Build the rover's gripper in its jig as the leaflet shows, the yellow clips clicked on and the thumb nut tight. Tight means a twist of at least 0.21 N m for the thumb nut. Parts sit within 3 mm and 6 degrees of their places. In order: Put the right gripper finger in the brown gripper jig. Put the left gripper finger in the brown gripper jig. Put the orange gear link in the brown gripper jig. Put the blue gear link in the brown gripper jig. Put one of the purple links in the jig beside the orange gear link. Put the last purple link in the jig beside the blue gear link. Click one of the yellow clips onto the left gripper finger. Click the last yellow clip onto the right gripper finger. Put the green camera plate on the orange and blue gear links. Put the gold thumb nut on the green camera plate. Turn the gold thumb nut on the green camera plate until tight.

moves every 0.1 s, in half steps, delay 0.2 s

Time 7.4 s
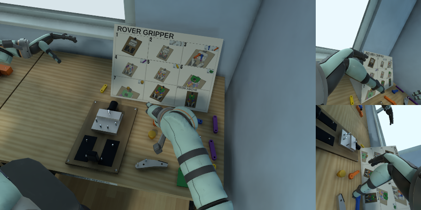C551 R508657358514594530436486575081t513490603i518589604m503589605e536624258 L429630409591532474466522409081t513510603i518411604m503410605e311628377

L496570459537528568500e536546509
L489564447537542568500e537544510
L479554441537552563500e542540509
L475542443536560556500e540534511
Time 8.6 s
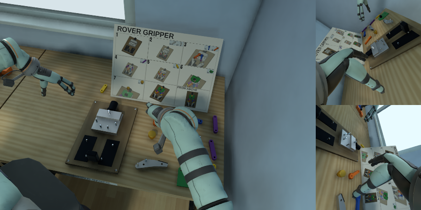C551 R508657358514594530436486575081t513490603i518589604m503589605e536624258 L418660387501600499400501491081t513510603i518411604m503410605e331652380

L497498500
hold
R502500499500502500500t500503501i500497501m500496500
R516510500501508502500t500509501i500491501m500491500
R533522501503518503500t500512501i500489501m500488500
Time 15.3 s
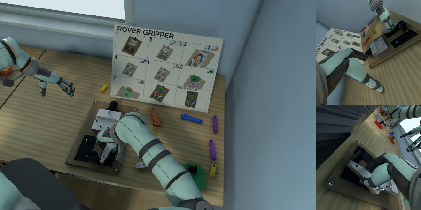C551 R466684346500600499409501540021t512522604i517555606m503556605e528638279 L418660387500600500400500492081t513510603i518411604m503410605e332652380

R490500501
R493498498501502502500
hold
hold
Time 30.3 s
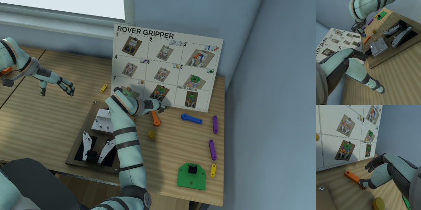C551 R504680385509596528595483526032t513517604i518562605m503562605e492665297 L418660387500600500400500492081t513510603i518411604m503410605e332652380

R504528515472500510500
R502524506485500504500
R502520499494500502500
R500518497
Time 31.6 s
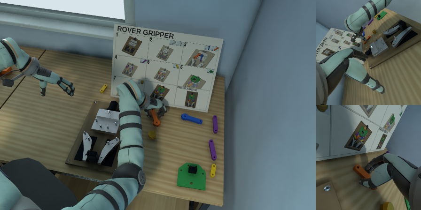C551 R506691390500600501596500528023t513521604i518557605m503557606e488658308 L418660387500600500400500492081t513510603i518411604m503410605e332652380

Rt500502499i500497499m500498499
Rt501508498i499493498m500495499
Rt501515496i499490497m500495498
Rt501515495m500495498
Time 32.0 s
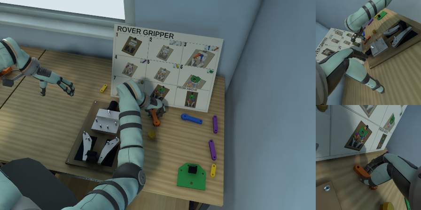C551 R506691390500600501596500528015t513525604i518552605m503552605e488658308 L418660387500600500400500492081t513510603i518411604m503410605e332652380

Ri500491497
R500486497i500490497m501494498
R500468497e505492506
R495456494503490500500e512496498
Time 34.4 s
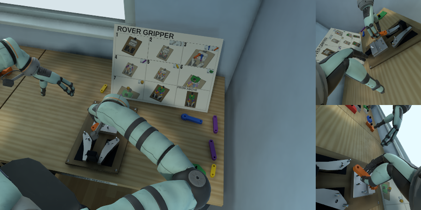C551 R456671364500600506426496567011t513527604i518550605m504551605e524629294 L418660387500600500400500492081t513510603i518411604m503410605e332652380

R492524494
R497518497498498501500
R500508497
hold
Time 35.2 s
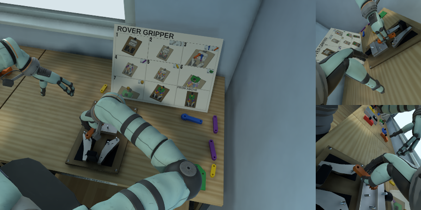C551 R450677361500600500413500550011t513527604i518550605m504551605e521631298 L418660387500600500400500492081t513510603i518411604m503410605e332652380

R502508499
R500510497
R500512497
R500514497
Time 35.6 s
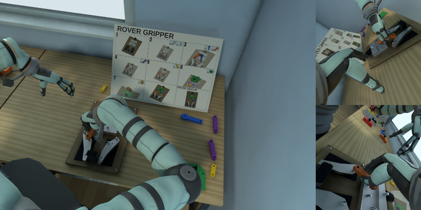C551 R450679362497600502413496549011t513527604i518550605m504551605e521634297 L418660387500600500400500492081t513510603i518411604m503410605e332652380

R499514496
R500512497
R500506497
hold
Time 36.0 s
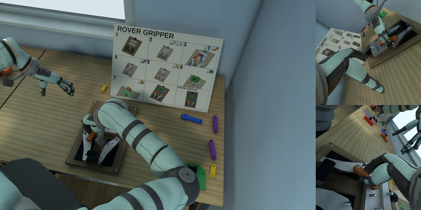C551 R450683362497600502413496549011t513527604i518550605m504550605e520636296 L418660387500600500400500492081t513510603i518411604m503410605e332652380

hold
R499500498t502511497i499492497m500496498
Rt501504499i500497499m500499499
R500496497t500499500i500501500m500501500
R500492497t500499500i500502500m500502500
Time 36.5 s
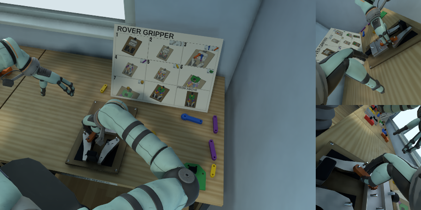C551 R450684362497600502413496549011t513527604i518550605m504550605e520637296 L418660387500600500400500492081t513510603i518411604m503410605e332652380

R500474497t500499500i500502500m500502500
R502452499t500498500i500502500m500503500
R510438499503506500500t500496500i500504500m500504500
R524436501507512499500t500497500i500505500m500505500
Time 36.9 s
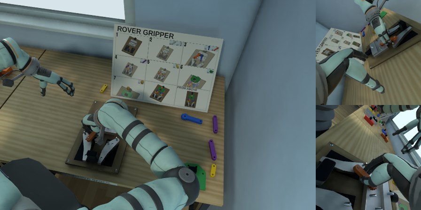C551 R450682362497600502413496549015t513524604i518552605m504552605e521635296 L418660387500600500400500492081t513510603i518411604m503410605e332652380

R559454508520524499500
R593478514533538499500
R609498515538546499500e529536405
R615506518535550502500i499500500m499500500e515550409
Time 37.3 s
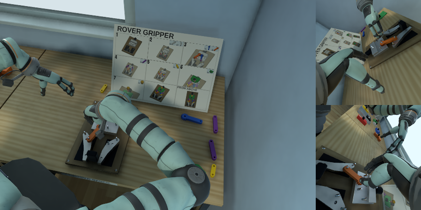C551 R457670363498600510419493558023t513522604i518557605m504557605e526628292 L418660388500600500400500492081t513510603i518411604m503410605e332652380

R616510523524554503500
R614514524512556505500t500499501
R614516524506556508500
R614516524505556509500
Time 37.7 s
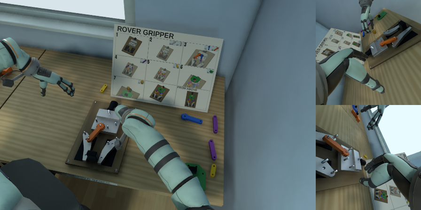C551 R482670368505595532445476580024t513521604i518558605m503558605e530636273 L418660387500600500400500492081t513510603i518411604m503410605e332652380

R616516525506556508500
R617514524506556508500
R613514522502552509500
R606514523501548507500
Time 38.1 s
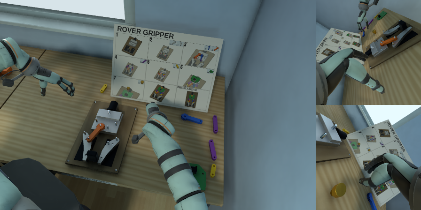C551 R508674374512594532484470594025t513520605i517558605m503558605e529642268 L418660387500600500400500492081t513510603i518411604m503410605e332652380

R593512521502540506500
R578510515505532503500
R560506512507524502500
R546504508504518502500
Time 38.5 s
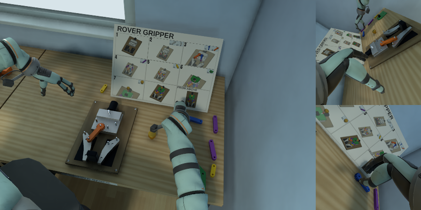C551 R531677379516594529519469593025t513520605i517558605m503558605e526646271 L418660387500600500400500492081t513510603i518411604m503410605e332652380

R524502503503510500500
hold
hold
R499498498
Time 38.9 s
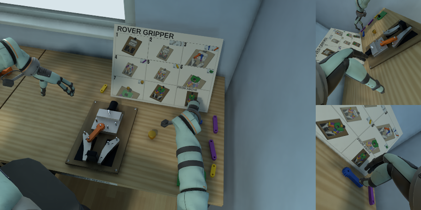C551 R542679381519594529532466588025t513520605i517558605m503558605e525647274 L418660387500600500400500492081t513510603i518411604m503410605e332652380

R500500500498500501500t500498500i500503500m500502500
R505510506488500507500
R510520515476500515500
R512526521468500521500
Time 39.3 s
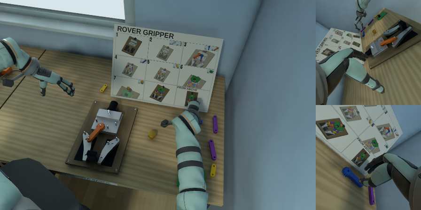C551 R542679382518594529532466588025t513520605i517558605m503558605e524647274 L418660387500600500400500492081t513510603i518411604m503410605e332652380

R514526520467500523500
R509524514474500516500
R502522506485500510500
R500520500492500506500
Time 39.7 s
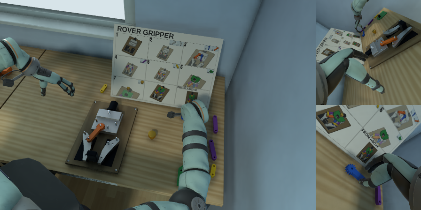C551 R544686385504600508535491593029t513519605i517560605m503560605e523640287 L418660387500600500400500492081t513510603i518411604m503410605e332652380

R500518497
R500510497
hold
hold
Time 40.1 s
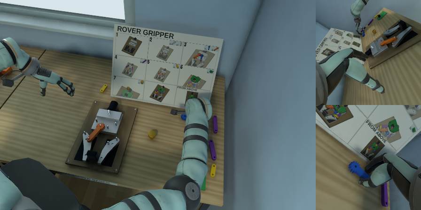C551 R545691386498600500535500594029t513519605i517560605m503560605e521640292 L418660387500600500400500492081t513510603i518411604m503410605e332652380

hold
Rt500507500i500494500m500494500
Ri500489500m500489500
Rt500507500i500492500m500495500
Rt500506500i500494500m500494500
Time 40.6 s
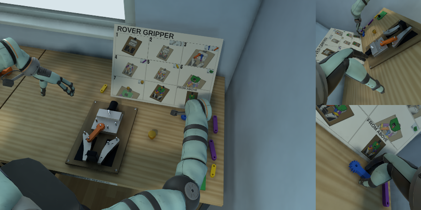C551 R545692386499600500535500594027t513520605i517559605m503559605e521640292 L418660387500600500400500492081t513510603i518411604m503410605e332652380

Rt500504499i500498499m500498499
Rt501510497i500494498m501496499
Rt501516494i500490496m501495497
Rt501516494
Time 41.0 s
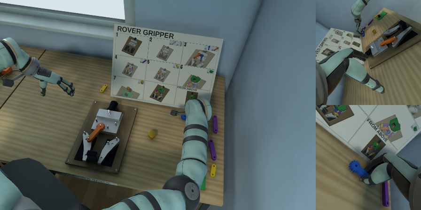C551 R545691386499600500535500594013t513526605i517552606m503552606e521640292 L418660387500600500400500492081t513510603i518411604m503410605e332652380

Rt501516494i499489496m500494497
hold
R499486498t501515495
R499468498500498500500
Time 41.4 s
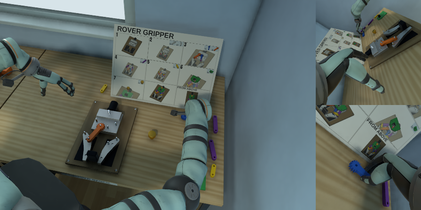C551 R545692386499600500535500594011t513528604i518551605m504551605e521640292 L418660387500600500400500492081t513510603i518411604m503410605e332652380

R496456495502486499500
R489456493503468497500
R479462491506450492500
R468466487511434488500
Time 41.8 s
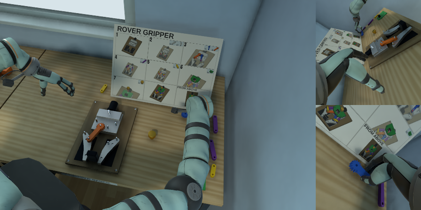C551 R544686386499600501531500595011t513527604i517551605m503551605e522638291 L418660387500600500400500492081t513510603i518411604m503410605e332652380

R462470483512428487500
R456476482514426483500
R456480482514426480500
R456484482513428478500
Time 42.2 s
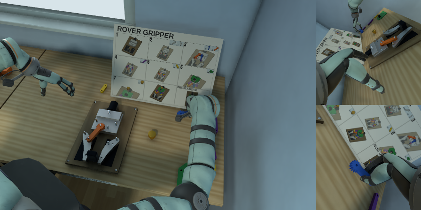C551 R538679384506599509485492599011t513527604i517551605m503551605e525638286 L418660387500600500400500492081t513510603i518411604m503410605e332652380

R456486482509428477500
R456488482505426475500
R456490482502428475500
R457492484499428474500
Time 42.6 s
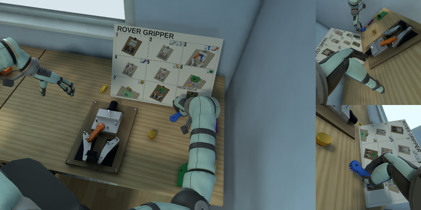C551 R529676381514596524434491575011t513527604i517551605m503551605e525640284 L418660387500600500400500492081t513510603i518411604m503410605e332652380

R457492484495426475500
R456492485489426478500
R459492485488428479500
R459492485488428479500
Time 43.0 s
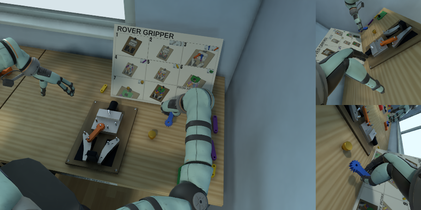C551 R520674378517593533404507528011t513527604i517551605m503551605e524638289 L418660387500600500400500492081t513510603i518411604m503410605e332652380

R459492485488428476500
R460494487488428476500
R462494485488428476500
R460492484488428476500
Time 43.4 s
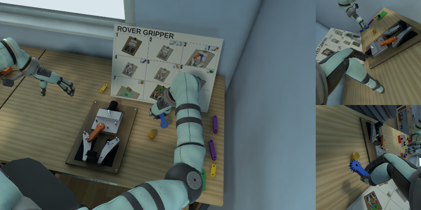C551 R511673375515593534407524473011t513527604i517551605m503551605e521632298 L418660387500600500400500492081t513510603i518411604m503410605e332652380

R460492484488428476500
R459494485489426478500
R459494485489428478500
R462494485491428476500
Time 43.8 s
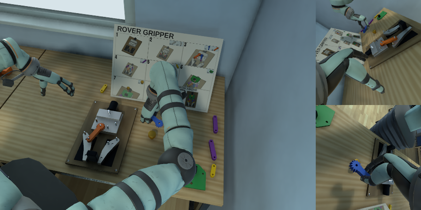C551 R502672372513593533440534427011t513527604i517551605m503551605e517627305 L418660387500600500400500492081t513510603i518411604m503410605e332652380

R462494485492428478500e484470524
R459494485490428479500e485458526
R460492484486428480500e482454528
R460494484485430482500e479462528
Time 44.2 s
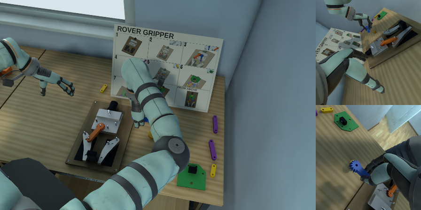C551 R493672370510594533495534406011t513527604i517551605m503551605e514623311 L418660387500600500400500492081t513510603i518411604m503410605e332652380

R460494487483428486500e475464526
R460494487480428488500e472462526
R459494485480430488500e471464524
R457496484479430491500e474476522
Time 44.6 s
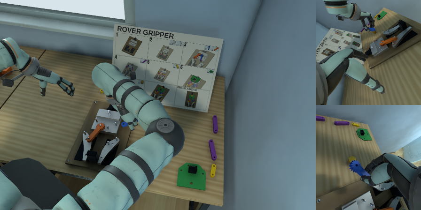C551 R484671367506596527550520416011t513527604i517551605m503551605e509613316 L418660387500600500400500492081t513510603i518411604m503410605e332652380

R457498486478428492500e476482518
R457500486478428495500e482498513
R456502485480430498500
R455506483484432500500
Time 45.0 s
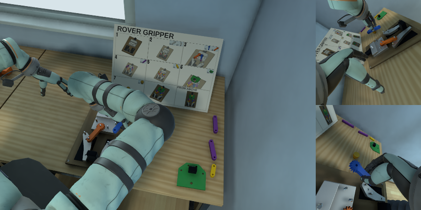C551 R475671364502599513589504454011t513527604i517551605m503551605e503607321 L418660387500600500400500492081t513510603i518411604m503410605e332652380

R462510485490440501500
R475514489494454500500
R488520492499472498500
R496524495500488500500
